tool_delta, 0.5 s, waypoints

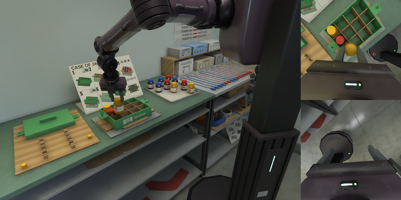R 635 544 1051, 0 100 0, 99 0 15, 110. L -173 384 825, 4 94 34, 99 -1 -11, 37. Base. Camera 1349, -2 43 90, 100 4 0

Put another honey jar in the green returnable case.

R500500500 L491490495500500500490 B500500500
